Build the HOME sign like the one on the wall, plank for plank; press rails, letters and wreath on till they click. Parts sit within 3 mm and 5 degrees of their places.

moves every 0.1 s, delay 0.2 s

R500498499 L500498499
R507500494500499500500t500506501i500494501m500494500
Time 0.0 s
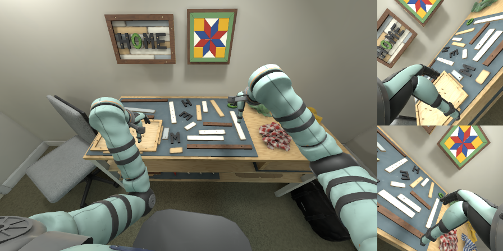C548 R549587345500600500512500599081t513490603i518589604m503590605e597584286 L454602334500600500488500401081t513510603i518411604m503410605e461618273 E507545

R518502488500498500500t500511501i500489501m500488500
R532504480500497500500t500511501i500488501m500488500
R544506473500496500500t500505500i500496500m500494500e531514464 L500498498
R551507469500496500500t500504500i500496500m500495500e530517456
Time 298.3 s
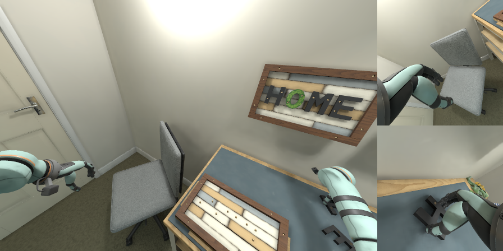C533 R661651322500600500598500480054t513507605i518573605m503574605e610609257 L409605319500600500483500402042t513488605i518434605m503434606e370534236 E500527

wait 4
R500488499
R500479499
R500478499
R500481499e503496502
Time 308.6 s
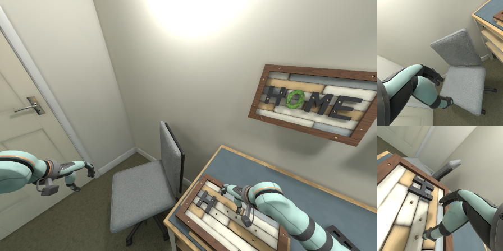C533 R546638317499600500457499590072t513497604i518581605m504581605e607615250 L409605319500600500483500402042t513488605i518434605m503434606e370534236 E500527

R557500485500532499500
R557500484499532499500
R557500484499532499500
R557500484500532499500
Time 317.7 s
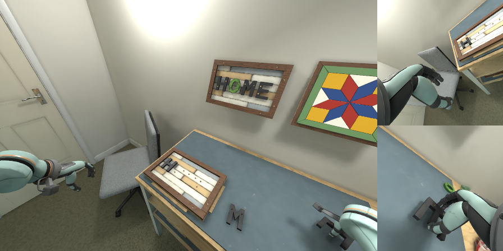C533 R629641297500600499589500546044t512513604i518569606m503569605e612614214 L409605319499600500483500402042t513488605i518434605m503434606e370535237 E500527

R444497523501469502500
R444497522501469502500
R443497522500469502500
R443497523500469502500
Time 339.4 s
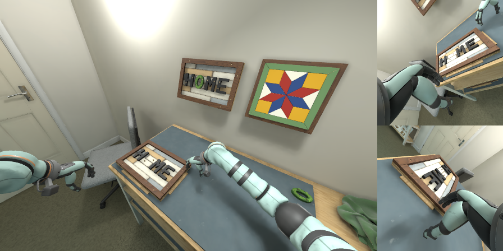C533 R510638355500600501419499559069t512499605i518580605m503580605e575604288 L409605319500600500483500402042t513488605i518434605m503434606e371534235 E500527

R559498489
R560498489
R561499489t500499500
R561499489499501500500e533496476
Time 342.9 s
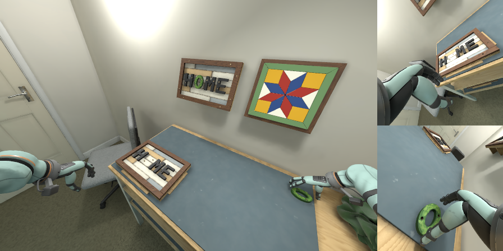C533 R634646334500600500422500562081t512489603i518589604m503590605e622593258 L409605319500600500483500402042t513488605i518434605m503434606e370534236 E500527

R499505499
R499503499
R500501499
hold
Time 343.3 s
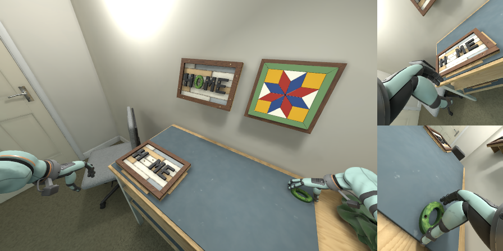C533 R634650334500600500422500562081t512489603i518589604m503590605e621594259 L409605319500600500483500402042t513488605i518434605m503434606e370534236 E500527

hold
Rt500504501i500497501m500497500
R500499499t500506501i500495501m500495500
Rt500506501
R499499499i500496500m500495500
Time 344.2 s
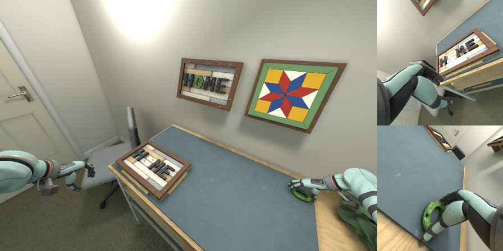C533 R634651334500600500422500562078t512493604i518584605m503583605e620594259 L409605319500600500483500402042t513488605i518434605m503434606e370534236 E500527

Rm500495500
Rt500506502i500497501m500499500
Rt500512503i500494501m500499500
Rt500517503i500491502m500497500
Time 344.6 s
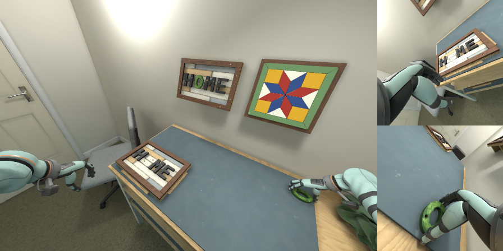C533 R634651334500600500422500562079t513491604i518585605m503578605e620594259 L409605319500600500483500402042t513488605i518434605m503434606e370534236 E500527

Rt501514502
Rt502512502m501494500
Ri499493501
hold
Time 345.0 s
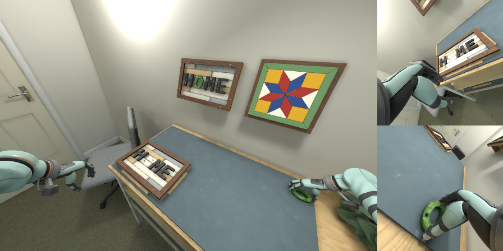C533 R634651334500600500422500562073t513495605i518583606m503580605e620594259 L409605319500600500483500402042t513488605i518434605m503434606e370535236 E500527

Rt500511502
Rt499512502
hold
hold
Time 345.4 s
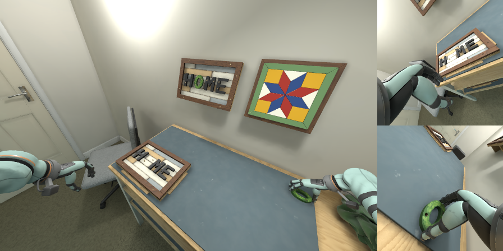C533 R634651334500600500422500562073t515495605i518582606m503579605e620594259 L409605319500600500483500402042t513488605i518434605m503434606e370534236 E500527

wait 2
R500488499
R500479499
R500478499
R500480499
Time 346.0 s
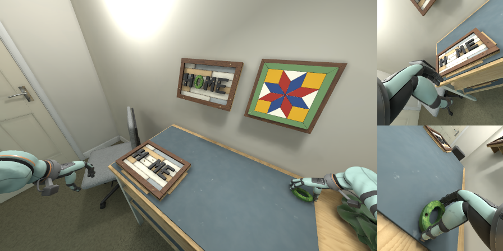C533 R634648334500600500422500562073t514495605i518582606m503579605e621594258 L409605319499600500483500402042t513488605i518434605m503434606e370535236 E500527

R500488499500500501500
R499495499
hold
hold
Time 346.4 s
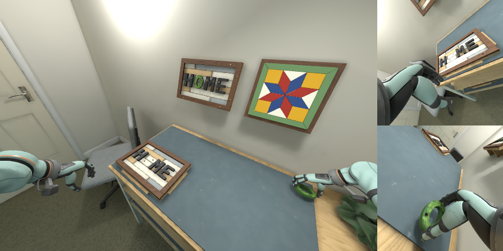C533 R634642334500600500422500562073t514495605i518582606m503579605e623591257 L409605319500600500483500402042t513488605i518434605m503434606e370535236 E500527

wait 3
R500499498
hold
R500498499
hold
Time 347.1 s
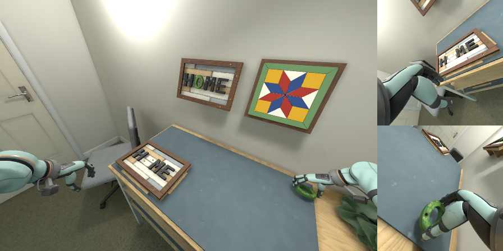C533 R634642334499600500422500562073t514495605i518582606m503579605e623591257 L409605319500600500483500402042t513488605i518434605m503434606e370534236 E500527

hold
B501503500
B503510500
B507521500
B510533501
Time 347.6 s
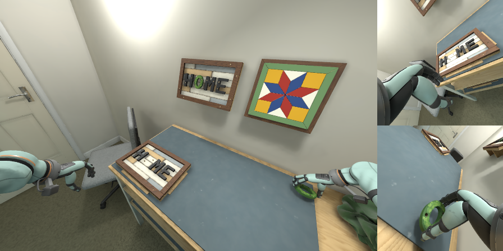C533 R634642334499600500422499562073t514495605i518582606m503579605e623591257 L408604319499600500483500402042t513488605i518434605m503434606e369535236 E500527

B513542501
B516549501
B518555501
B519559501
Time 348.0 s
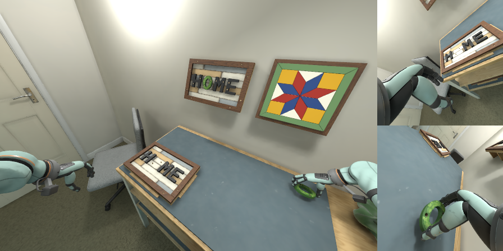C533 R633642334499600500422499562073t514495605i518582606m503579605e625591256 L407605319499600500483500401042t513488605i518434605m503434606e371535235 E500527

B519560501
B518558501
B518555501
B516551501
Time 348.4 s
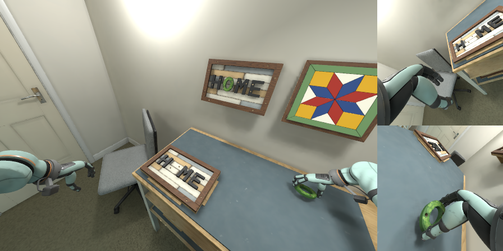C533 R635642334500600500422500562073t514495605i518582606m503579605e627591256 L409605319500600500483500402042t513488605i518434605m503434606e373534235 E500527

B514543501
B511534501
B508524500
B504512500
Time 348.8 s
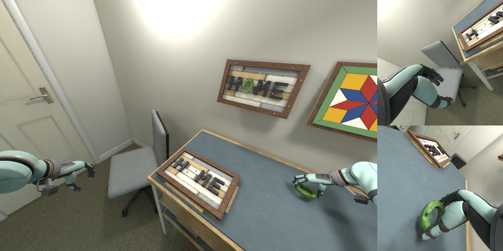C533 R635641333500600500422500562073t514495605i518582606m503579605e627591255 L409605319500600500483500402042t513488605i518434605m503434606e373534235 E500527

hold
hold
hold
R499498500
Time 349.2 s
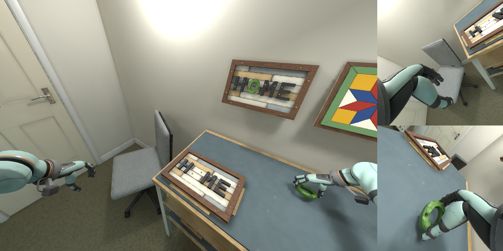C533 R635641333500600500422500562073t514495605i518582606m503579605e624591256 L409605319500600500483500402042t513488605i518434605m503434606e370534236 E500527

hold
hold
hold
hold
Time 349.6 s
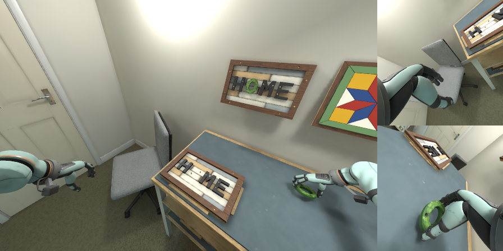C533 R635642334500600500422500562073t514495605i518582606m503579605e623591257 L409605319500600500483500402042t513488605i518434605m503434606e370535236 E500527

hold
R488498502500504500500
R473498505500510500500
R460497508500515500500
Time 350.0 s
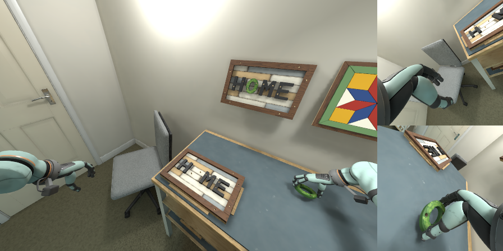C533 R634642334500600500422499563073t514495605i518582606m503579605e623591257 L409605319499600500483500402042t513488605i518434605m503434606e369535236 E500527

R450496510500518500500
R444497511500520500500
R442497512500521500500
R443497513501521500500e492510506
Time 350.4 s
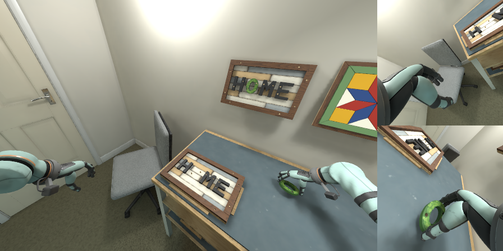C533 R615641338501600499440501580073t514495605i518582606m503579605e624594250 L409605319499600500483500402042t513488605i518434605m503434606e370535236 E500527

R443497513501521500500e485516513
R442497512500520500500e480518520
R443497512500521500500e474520524
R443496513501521500500e467522528
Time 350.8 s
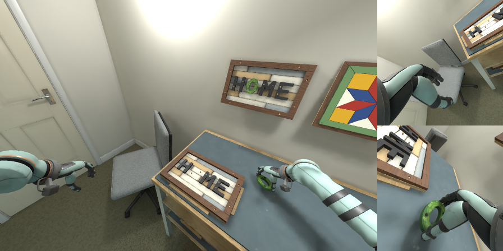C533 R589641344501600499468501595073t514495605i518582606m503579605e621599252 L409605319499600500483500402042t513488605i518434605m503434606e370535236 E500527

R443496513501521500500e460522530
R443497512501521500500
R444497512501521500500
R444496512500521500500
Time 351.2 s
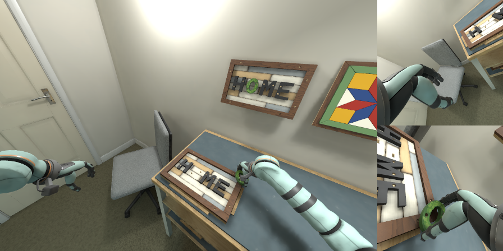C533 R564640350502600499500501600073t514495605i518582606m503579605e606608264 L409605319499600500483500402042t513488605i518434605m503434606e370534236 E500527

R444497512500521500500
R444497512501521499500
R444497512501520499500e438490525
R447500510500518500500e447481524
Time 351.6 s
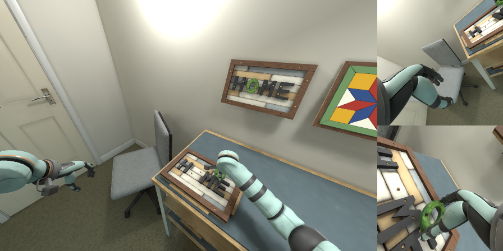C533 R539639356502600499532500595073t514495605i518582606m503579605e581614277 L409605319500600500483500402042t513488605i518434605m503434606e370534236 E500527

R454503509501514500500e452480518
R466504507501508500500e464484511
R478505504500504501500
R490503502
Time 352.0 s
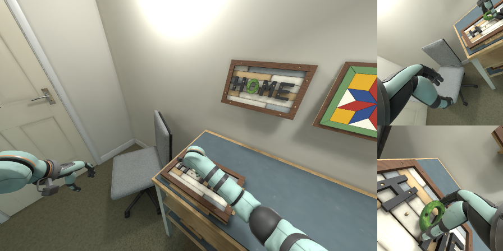C533 R516640361503600499554499584073t514495605i518582606m503579605e556608286 L409605319500600500483500402042t513488605i518434605m503434606e371535236 E500527

hold
R502498499501499500500
hold
hold
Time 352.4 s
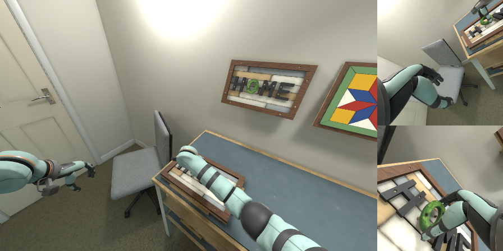C533 R512641362503600499556499583073t514495605i518582606m503579605e549604288 L409605319500600500483500402042t513488605i518434605m503434606e370534236 E500527

R501503499
R501506500499499501500
R501505500
R501504499
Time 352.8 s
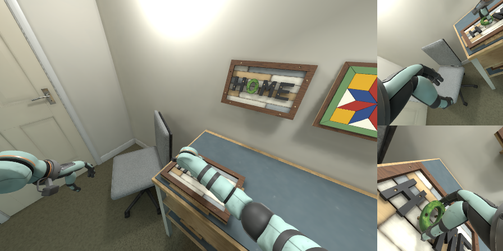C533 R512643362503600499555499583073t514495605i518582606m503579605e550605288 L409605319500600500483500402042t513488605i518434605m503434606e370534236 E500527

R501503498
R501502498
R501502499
R501502499
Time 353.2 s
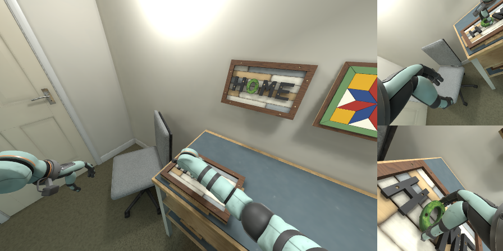C533 R512645362502600499555500584073t514495605i518582606m503579605e550605288 L409605319500600500483500402042t513488605i518434605m503434606e370534236 E500527

R501501499
hold
hold
hold
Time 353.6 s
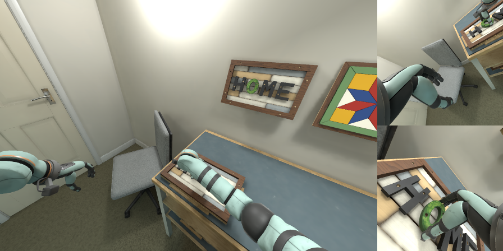C533 R512646362502600498555500584073t514495605i518582606m503579605e550605288 L409605319500600500483500402042t513488605i518434605m503434606e370534236 E500527

hold
hold
R502498499
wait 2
R501500499t498504501i500499500m500498500
R501501499t499519502i500491501m500493500
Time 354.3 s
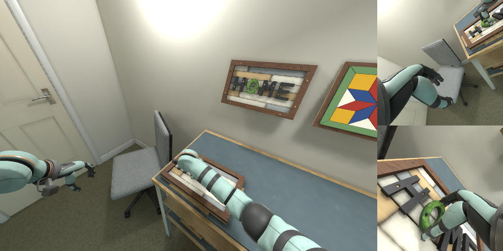C533 R512646362502600498555500584073t514495605i518582606m503579605e550605288 L409605319500600500483500402042t513488605i518434605m503434606e370534236 E500527

R502501499t500533501i499481501m500489499
R502501499t500539500i499478501m500487499
R501503499t500538499
R501505500
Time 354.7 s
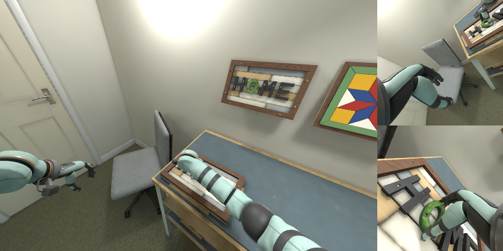C533 R512647362502600498555500584072t514495605i518581606m503579605e550605288 L409605319500600500483500402042t513488605i518434605m503434606e370534236 E500527

R502507500t501537499i499478501m501487499
R502509499
R502512499
R502514500
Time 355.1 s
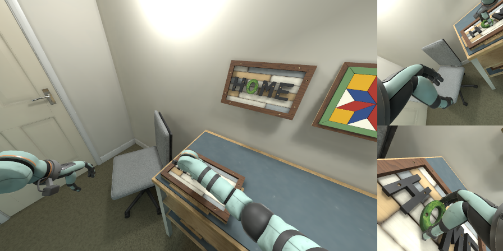C533 R512647363502600499555500584071t513496605i518581606m502578605e550605289 L409605319500600501483500402042t513488605i518434605m503434606e370535237 E500527

hold
hold
R503507500
R503501499
